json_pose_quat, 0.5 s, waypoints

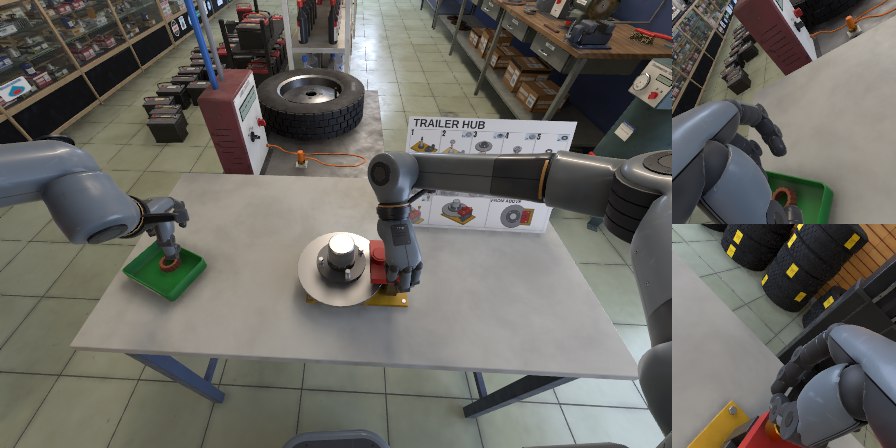R 429 -153 966, -1 0 -100, -99 -12 1, 1, tips 22 49 117, 25 66 125, 6 67 125, -13 40 66. L 485 301 1040, 2 1 -100, -97 -26 -2, 29, tips 18 -16 108, 27 -78 109, 6 -44 75, -13 -40 66. Head -2 49. Camera 121 -6 1482, 66 -2 -75, -4 -100 0
{"right": {"position": [0.429, -0.153, 0.966], "rotation": [0.003, 0.749, -0.663, -0.005], "gripper": 0.001, "thumb": [0.022, 0.049, 0.117], "index": [0.025, 0.066, 0.125], "middle": [0.006, 0.067, 0.125], "ring": [-0.013, 0.040, 0.066]}, "left": {"position": [0.485, 0.301, 1.040], "rotation": [0.007, -0.793, 0.610, -0.004], "gripper": 0.029, "thumb": [0.018, -0.016, 0.108], "index": [0.027, -0.078, 0.109], "middle": [0.006, -0.044, 0.075], "ring": [-0.013, -0.040, 0.066]}, "head": [-0.037, 0.851]}

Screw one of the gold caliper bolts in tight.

{"right": {"position": [0.437, -0.149, 0.966], "rotation": [-0.004, 0.749, -0.662, -0.003], "gripper": 0.055, "thumb": [0.007, -0.006, 0.122], "index": [0.026, 0.067, 0.124]}, "left": {"position": [0.490, 0.303, 1.037], "rotation": [0.005, -0.793, 0.610, -0.003], "thumb": [0.018, -0.015, 0.108]}}
